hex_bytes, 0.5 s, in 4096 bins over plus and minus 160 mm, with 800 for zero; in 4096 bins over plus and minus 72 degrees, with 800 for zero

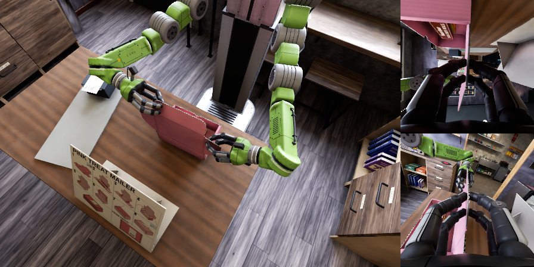R -125 615 417, 83 20 -51, -44 -33 -84, 0, tips 19 -5 146, 18 8 147, -18 6 146, -18 -8 147. L 62 696 309, -82 43 38, -41 2 -91, 0, tips 19 7 146, 18 -7 146, -18 -8 147, -18 5 147. Base. Camera 880, 3 89 46, 100 -3 0

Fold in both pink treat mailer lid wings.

7A66DB81573380743DFFF800800800800800800800800800800800800800800800800800800FF6800800800800800800800800800800800800800800800
